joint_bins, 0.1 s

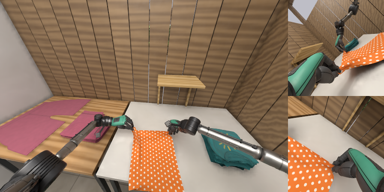R joints 64 42 -81 95 40 -49 61, 553 -87 870, 0 18 -98, 99 14 3, 0, tips 17 48 124, 23 55 127, 5 48 126, -13 47 122, -28 49 109. L joints 41 29 -29 48 122 -78 -106, 553 169 870, 19 -64 -74, -7 75 -66, 0, tips 13 -49 122, 22 -51 126, 4 -46 124, -13 -47 122, -28 -49 109. Torso joints 311. Base. Camera 121 13 1391, 85 13 -51, 15 -99 -1

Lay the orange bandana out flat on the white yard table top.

128 128 128 128 128 128 128 0 128 128 128 128 128 128 128 128 128 128 128 128 128 128 128 128 128 128 128 128 128 128 0 128 128 128 128 128 128 128 128 128 128 128 128 128 128 128 128 135 128 128
